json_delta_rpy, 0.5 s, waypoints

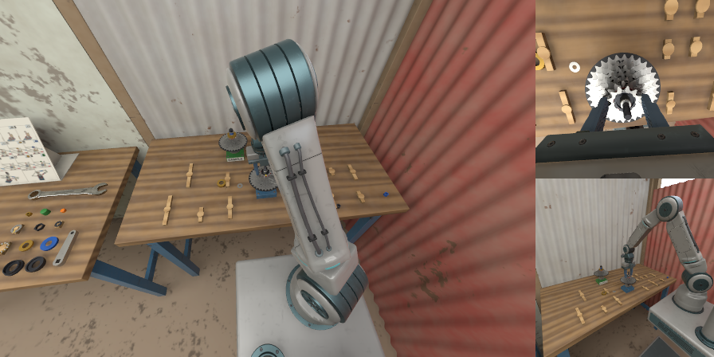R 490 94 144, 0 -8 -100, 2 -100 8, 51. Base. Head -7 52. Camera -3 142 732, 61 -7 -79, -12 -99 0

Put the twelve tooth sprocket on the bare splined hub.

{"arm": {"position": {"x": 1.6, "y": -1.8, "z": -2.3}, "rotation": {"roll": 4.2, "pitch": 0.1, "yaw": 0.0}, "grip": 0.35}, "base": {"forward": 0.0, "left": 0.0, "turn_left": -0.1}}
